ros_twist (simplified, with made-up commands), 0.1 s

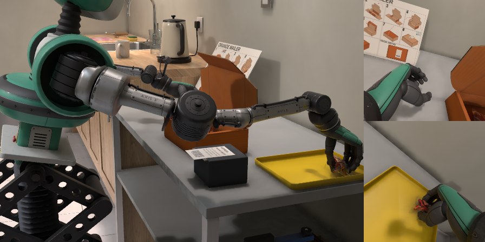R 766 -333 791, 0 -1 -100, 100 0 0, 15, tips 16 29 124, 21 61 125, 4 58 125, -13 56 122, -28 57 109. L 580 270 846, 32 -70 -64, -91 -41 -1, 30, tips 15 -25 124, 21 -69 125, 4 -69 125, -12 -70 121, -27 -72 109. Base. Camera -42 -1318 1249, 32 91 -26, 94 -33 0

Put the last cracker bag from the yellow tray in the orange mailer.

right_twist: {linear: {x: 0.002, y: 0.002, z: 0.116}, angular: {x: 0.00, y: 0.00, z: 0.00}}
right_gripper: {position: 0.014}
right_thumb: {thumb_x: -0.010, thumb_y: -0.014, thumb_z: 0.003}
right_index: {index_x: 0.000, index_y: 0.000, index_z: 0.000}
right_middle: {middle_x: 0.000, middle_y: 0.000, middle_z: 0.000}
right_ring: {ring_x: 0.000, ring_y: -0.010, ring_z: 0.006}
right_little: {little_x: 0.000, little_y: 0.000, little_z: 0.000}
left_twist: {linear: {x: 0.000, y: 0.000, z: 0.000}, angular: {x: 0.00, y: 0.00, z: 0.00}}
left_gripper: {position: 0.030}
left_thumb: {thumb_x: 0.000, thumb_y: 0.000, thumb_z: 0.000}
left_index: {index_x: 0.000, index_y: 0.000, index_z: 0.000}
left_middle: {middle_x: 0.000, middle_y: 0.000, middle_z: 0.000}
left_ring: {ring_x: 0.000, ring_y: 0.000, ring_z: 0.000}
left_little: {little_x: 0.000, little_y: 0.000, little_z: 0.000}
cmd_vel: {linear: {x: 0.000, y: 0.000}, angular: {z: 0.00}}
